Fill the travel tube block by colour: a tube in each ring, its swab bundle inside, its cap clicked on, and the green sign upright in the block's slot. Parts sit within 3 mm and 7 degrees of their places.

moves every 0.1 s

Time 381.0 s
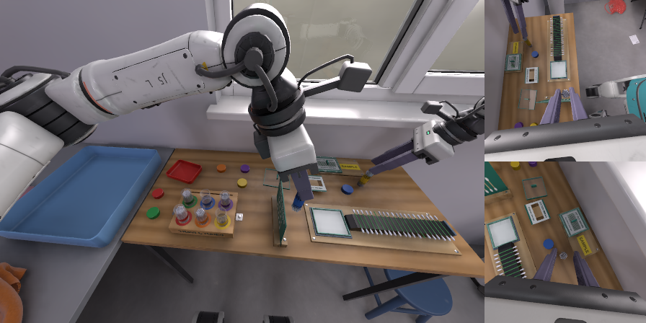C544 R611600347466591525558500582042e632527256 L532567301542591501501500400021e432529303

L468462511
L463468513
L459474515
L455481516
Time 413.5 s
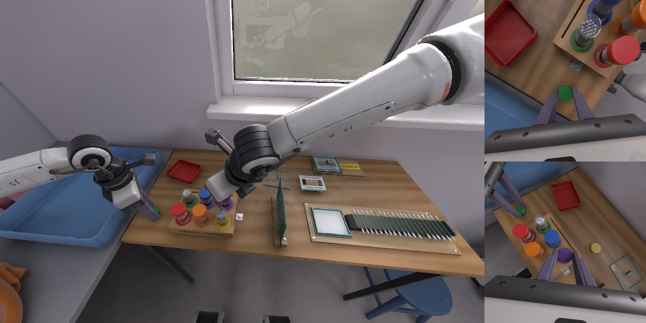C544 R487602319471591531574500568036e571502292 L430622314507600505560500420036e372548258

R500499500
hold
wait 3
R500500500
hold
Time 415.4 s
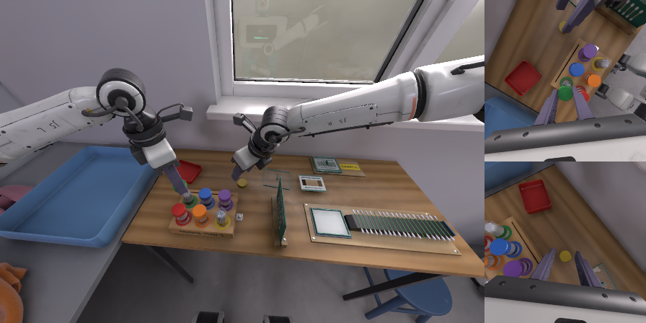C544 R499609345472591531573500568050e580514295 L458595320507600505560500420036e388543282

R501520504e497510504 L508515502
R500510501e498505502 L503510500
R500505500500500500500e499501500 L501505500
hold
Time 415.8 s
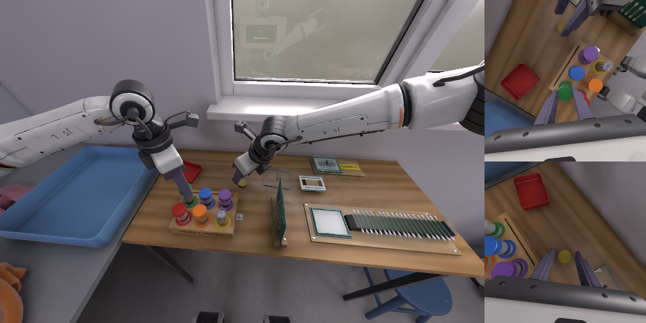C544 R499613346471591531573500568050e579517296 L459598321507600505560500420036e389545283

hold
hold
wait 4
L500499499
hold
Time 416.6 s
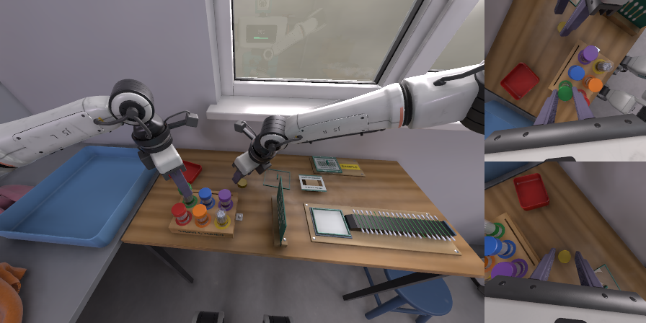C544 R499613346472591531573500568050e579517296 L459598320507600505560500420036e389545283

hold
hold
R501508499 L500501500
R502516498 L499503500
R501518498 L499506500
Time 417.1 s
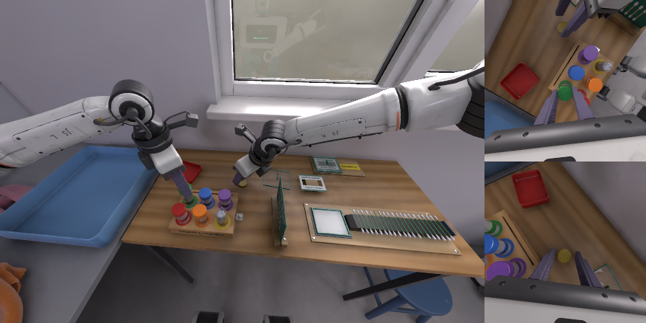C544 R500616346472591531573500568050e579519297 L459599320507600505560500420036e389545283

R500516499500500500479 L500509499
R500510500 L500510499
R500504501 L500511500
R500501500 L500510500
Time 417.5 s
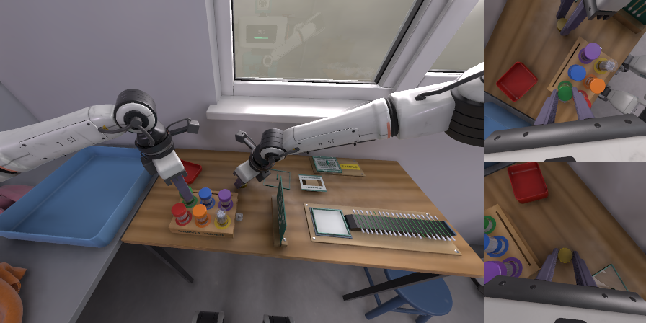C544 R500621346472591531574500568036e578521298 L459602320507600505560500420036e388547282

L500511500
L500512500
L500514500
R500501501500500500490
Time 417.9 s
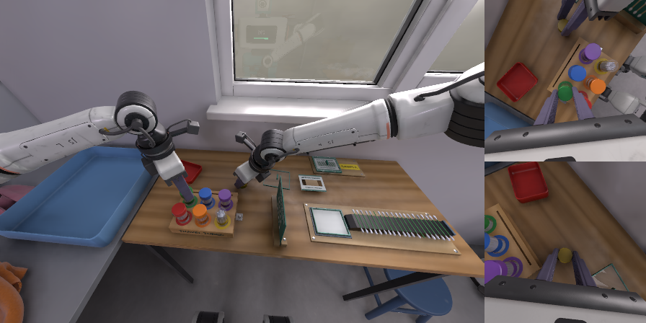C544 R500621346472591531573500568036e578521298 L459603321508600506560500420036e388548282

hold
hold
L499512499499500501500
hold
hold
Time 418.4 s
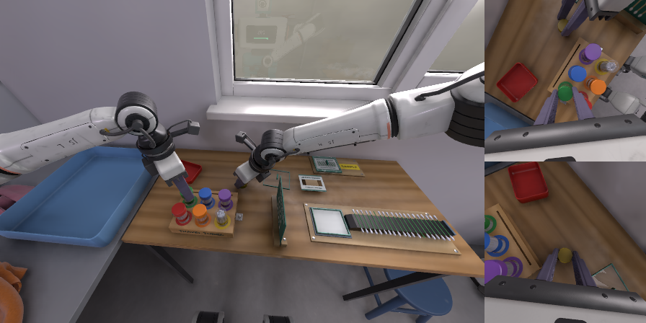C544 R500621346471591531573500568036e578521298 L459603321507600506560501420036e388548282

hold
R499491501 L499506499
R499479500 L499500499499500501510
R497465494 L499499499
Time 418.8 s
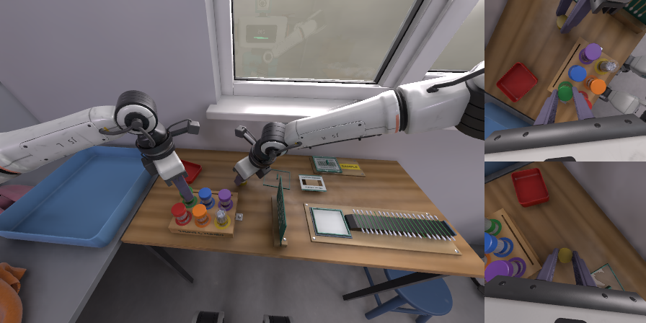C544 R500614345472591531574500568036e579519297 L459603320507600506560500420038e388547282

R495457486
R492456478e503469489
R489462470e500469488
R487469463e497473488
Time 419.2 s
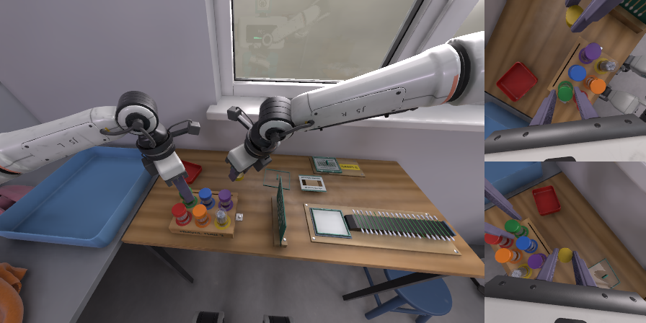C544 R496597334471590532574500568036e581506292 L459603320507600505560500420046e389547282

R485476458e495476489 L500499500
R484484455e490478491 L500489500500499500500
R483492453e486481492 L499481501500498500500
R485503456e482487496 L496479504500492500500
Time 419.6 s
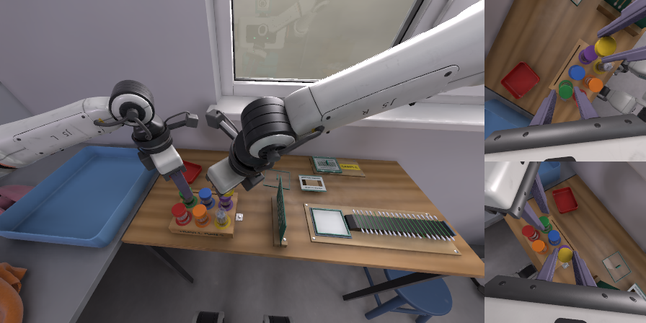C544 R490590316472590532574499568036e576496288 L459598320507600506561500421046e389546283

R487511463e480494500 L494480507500486500497
R491516477e484500503 L492482509500483500500
R496516490e490505504 L492485509500482500500
R499511497e495504503 L492487509500482500500
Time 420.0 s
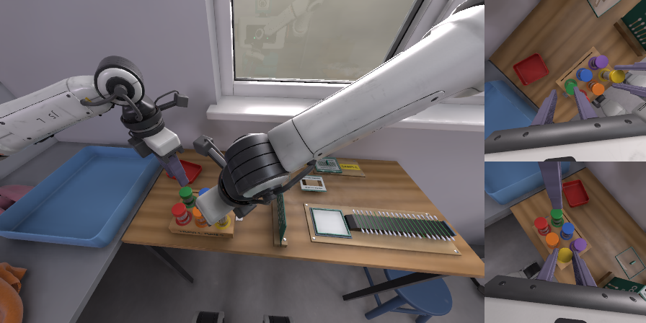C544 R486596305472591531574499568036e569495288 L456590324505600507578500438043e389542283

R500505499 L493489509500482500495
L492490509500482500500
L492491509500482500500
L492492509500482500500e499491500
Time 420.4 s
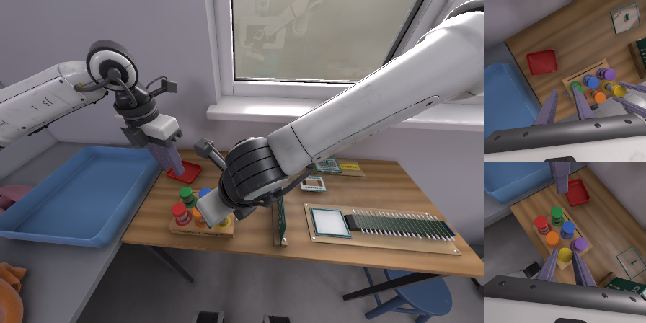C544 R486597305471591531573500568036e569496288 L452586328504600508592500462038e389540283

L492493508500482501500e501492501
L492495508500483500500
L494499507500486500500
L495504505500490500500
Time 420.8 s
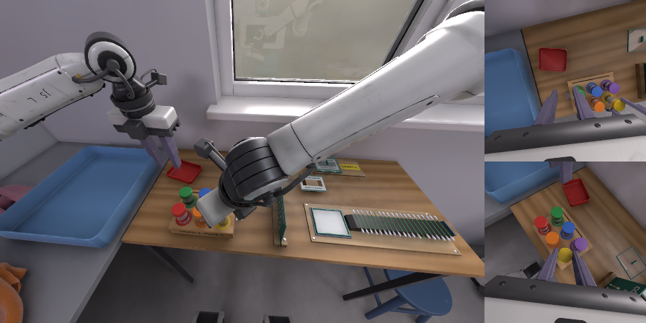C544 R486597305472591531573500568036e569496288 L449584331501600508599500486038e389538284

L498507503500495500500
L499506501500498500500
L500503500500499500500
L500501500
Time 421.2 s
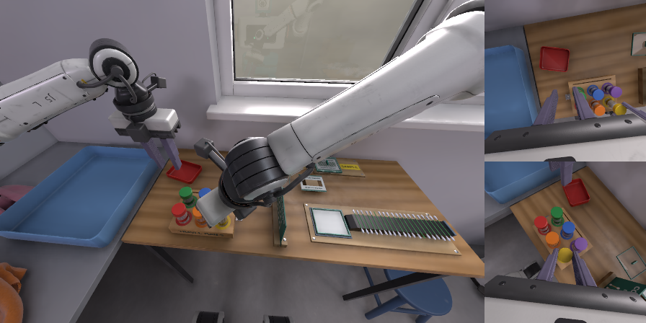C544 R486597305471591531573500568036e569496288 L448586332501600508600500492038e389539283

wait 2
R500501500
R499503500
R499506500
R500509500
